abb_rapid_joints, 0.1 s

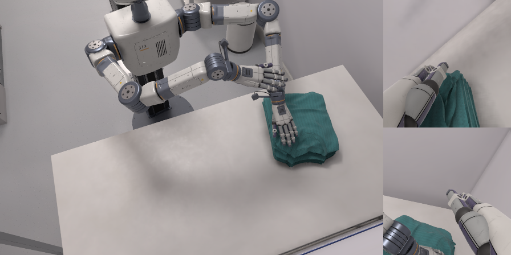R joints 100 -5 -69 67 86 -56 23, 545 263 383, -2 39 -92, 55 77 31, 30, tips 55 104 74, 27 144 97, 5 154 102, -18 145 97, -40 123 85. L joints 101 62 -124 91 63 -19 39, 654 359 65, 23 -5 -97, -95 22 -23, 30, tips 56 -104 75, 26 -143 96, 4 -153 102, -18 -145 98, -40 -123 85. Torso joints 638. Base. Camera 1057 -245 1333, -43 18 -89, 46 89 -4
T_ROB_R: MoveAbsJ [100.0,-4.8,-68.9,66.6,85.8,-56.1,22.5], vmax, fine, tool0;
T_ROB_R: g_MoveTo 29.6;
T_ROB_R: Set_thumb [55.4,104.1,74.0];
T_ROB_R: Set_index [26.9,143.5,96.6];
T_ROB_R: Set_middle [4.6,153.7,101.6];
T_ROB_R: Set_ring [-17.6,145.3,97.4];
T_ROB_R: Set_little [-40.2,122.8,85.3];
T_ROB_L: MoveAbsJ [101.2,62.1,-124.3,90.8,63.0,-18.6,39.4], vmax, fine, tool0;
T_ROB_L: g_MoveTo 29.8;
T_ROB_L: Set_thumb [55.8,-103.6,74.6];
T_ROB_L: Set_index [26.5,-143.4,96.3];
T_ROB_L: Set_middle [4.3,-153.3,102.2];
T_ROB_L: Set_ring [-17.9,-144.6,97.8];
T_ROB_L: Set_little [-39.8,-122.6,85.0];
Set_torso [637.9];
Set_base [0.0,0.0,0.0];

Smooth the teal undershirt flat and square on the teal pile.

T_ROB_R: g_MoveTo 29.0;
T_ROB_R: Set_thumb [55.7,103.7,74.2];
T_ROB_R: Set_index [26.4,142.8,97.3];
T_ROB_R: Set_middle [4.8,153.2,102.2];
T_ROB_R: Set_ring [-17.5,145.3,97.5];
T_ROB_R: Set_little [-40.2,122.8,85.2];
T_ROB_L: MoveAbsJ [100.9,62.1,-124.2,90.8,62.7,-18.6,39.6], vmax, fine, tool0;
T_ROB_L: g_MoveTo 30.1;
T_ROB_L: Set_thumb [55.6,-103.5,74.5];
T_ROB_L: Set_middle [4.4,-153.0,102.4];
T_ROB_L: Set_ring [-17.9,-144.7,97.7];
T_ROB_L: Set_little [-39.8,-122.6,85.1];
Set_base [-0.1,0.0,0.0];
